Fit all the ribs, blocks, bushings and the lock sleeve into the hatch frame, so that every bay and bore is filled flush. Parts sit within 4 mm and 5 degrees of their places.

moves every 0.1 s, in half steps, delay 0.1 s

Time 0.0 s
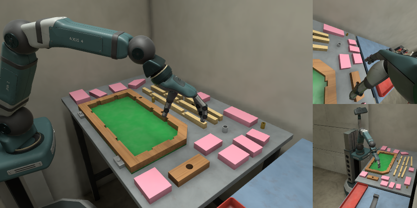C528 R516586392500600500598500480096t515488623i521606624m504606625e400525411

hold
R500498500
R500492500e500490500
R500482500e500480500
R500472500e500472500
R500466500e500466500
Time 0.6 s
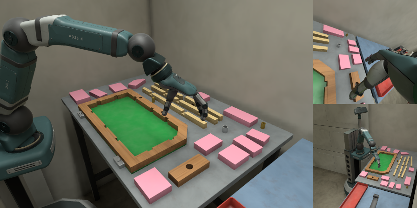C528 R516584392500600500598500480096t515488623i521606624m504606625e400523411

R500458500e500460500
R500450500e500458500
R500450500e500458500
R500456500e500458500
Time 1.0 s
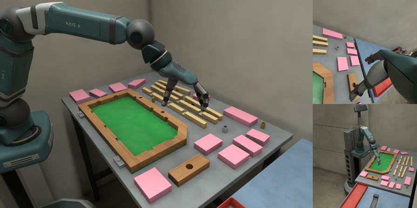C528 R516574392500600500598500480096t515488623i521606624m504606625e400515411

R500458500e500458500
R500458500e500458500
R500456500e500458500
R500460500e500458500
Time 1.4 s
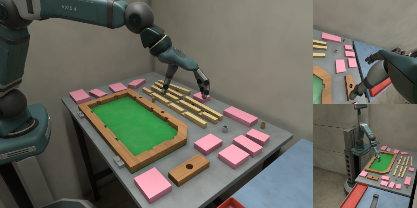C528 R516565392500600500598500480096t515488623i521606624m504606625e400505411

R500460500e500458500
R500458500e500458500
R500458500e500458500
R500458500e500458500
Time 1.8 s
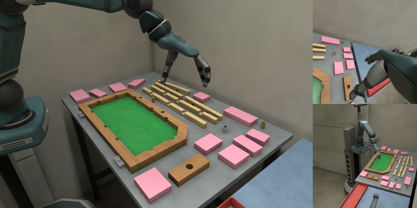C528 R516555392500600500598500480096t515488623i521606624m504606625e400496411

R500456500e500458500
R500458500e500458500
R500460500e500458500
R500460500e500458500
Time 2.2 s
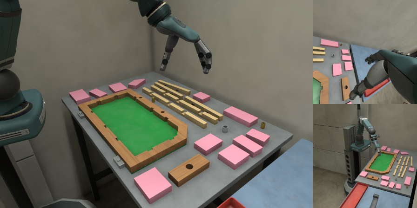C528 R516546392500600500598500480096t515488623i521606624m504606625e400487412

R500458500e500458500
R500458500e500458500
R500458500e500458500
R500460500e500458500
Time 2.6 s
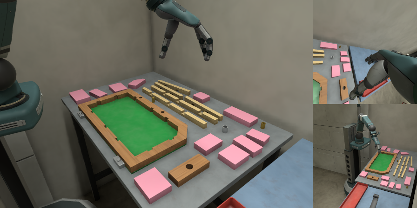C528 R516537392500600500598500480096t515488623i521606624m504606625e400477411

R500458500e500458500
R500458500e500458500
R500458500e500458500
R500462500e500458500
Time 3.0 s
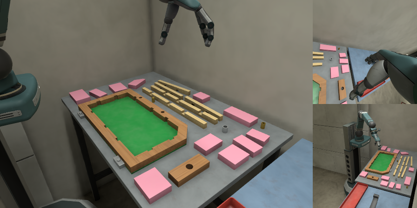C528 R516528392500600500598500480096t515488623i521606624m504606625e400468411

R500466500e500458500
R500474500e500464500
R500484500e500478500
R500492500e500492500
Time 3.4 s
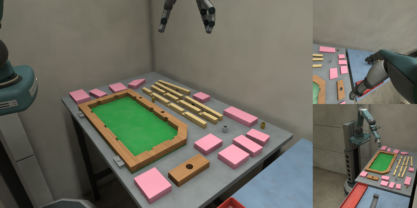C528 R516520392500600500598500480096t515488623i521606624m504606625e400459411

hold
hold
R498502508500498500500t500503501i500497501m500496500
R499510521500494500500t500512501i500488501m500488500
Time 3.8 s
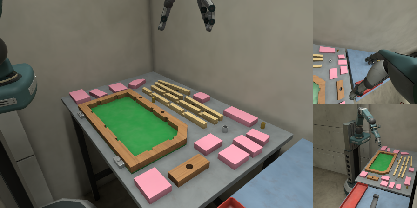C528 R516519392500600500598500480096t515488623i521606624m504606625e400458411

R499528548497488501500m500488500
R498546579496480500500t500512500i500489500m500488500
R496562607494472499500t500511500i500490500m500488500
R495566622492466498500t500512500i500488500m500488500
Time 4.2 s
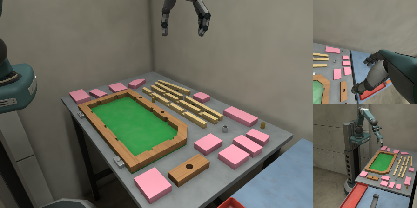C528 R515525402500600498599500489078t515500624i521593625m504594625e400458414

R496568629492466498500t500513500i500489500m500488500
R496570633494466499500t500511500i500489500m500488500
R495570635494466499500t500510500i500488500m500488500
R494568634492464498500t500509500i500495500m500495500
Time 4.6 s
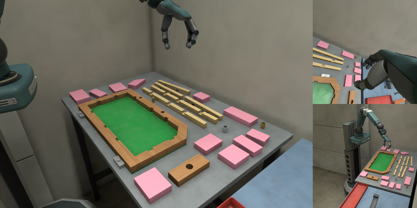C528 R515541428502600492599499515049t515515624i521579626m504578625e402459421

R494570634492464498500t500502500i500495500m500496500
R494570634495466497500t500503500m500498500
R493570630495468497500i500496499
R495570622495470497500t501509498i500493498m500496499
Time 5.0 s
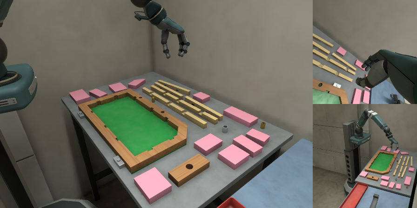C528 R514556456506599487591500541035t515521625i521571626m504571625e409464430

R496568598495476496500t500501500i500500499m500499500
R496570569497484496500i500502501
R497568539499492497500
R499568517t500499500m500501500
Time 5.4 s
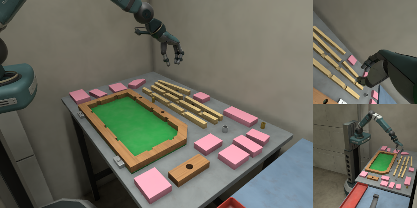C528 R513571477510598484582500557029t515525624i521569625m504569625e416471439

R499570506500500500500
R499570502
R499570502
R500568500
